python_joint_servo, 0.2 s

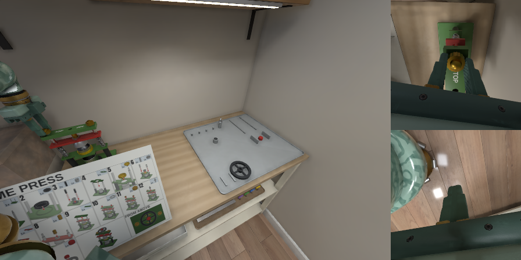R joints -6 12 -26 38 -3 -17 -3, 150 -290 466, 19 -5 -98, 66 -73 17, 0. L joints 59 86 -36 56 124 -130 -44, 317 732 1101, 0 1 -100, 84 54 0, 26. Torso joints 372. Base. Head 20 38. Camera 135 30 1422, 74 27 -61, 34 -94 0
right.servo_j([-0.097, 0.213, -0.456, 0.668, -0.056, -0.293, -0.048])
right.gripper.move(0.000)
left.servo_j([1.025, 1.507, -0.621, 0.969, 2.171, -2.263, -0.762])
left.gripper.move(0.026)
torso.move(0.372)
base.move(0.000, 0.000, 0.000)
head.move(0.348, 0.662)

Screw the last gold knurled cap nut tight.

right.servo_j([-0.092, 0.210, -0.456, 0.656, -0.061, -0.286, -0.049])
left.servo_j([1.004, 1.503, -0.599, 0.968, 2.169, -2.272, -1.297])
left.gripper.move(0.017)
torso.move(0.373)
